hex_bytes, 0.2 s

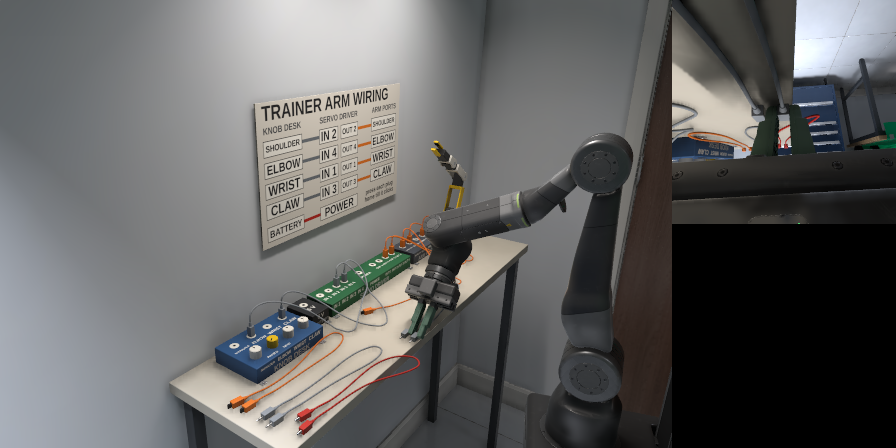R 177 627 1029, -42 71 -57, 81 0 -59, 11. Base. Camera 1463, 0 34 94, 100 1 0

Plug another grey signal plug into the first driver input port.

7937E17857F68457B7FFF800800800
